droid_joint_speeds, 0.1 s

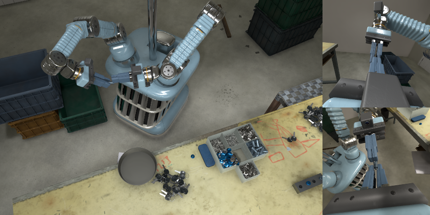R joints -32 45 -11 42 38 110 86, 471 85 127, -47 57 -67, 76 65 1, 11. L joints -4 -16 -3 132 91 44 -124, 445 113 142, 64 -77 -3, -77 -64 -1, 1. Torso joints 251. Camera 942 622 1028, -46 -26 -85, -51 86 1

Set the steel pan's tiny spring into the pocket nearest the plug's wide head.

[0.00, 0.00, 0.00, 0.00, 0.00, 0.00, 0.00, 0.91, 0.00, 0.00, 0.00, 0.00, 0.00, 0.00, 0.00, 0.96, 0.000]
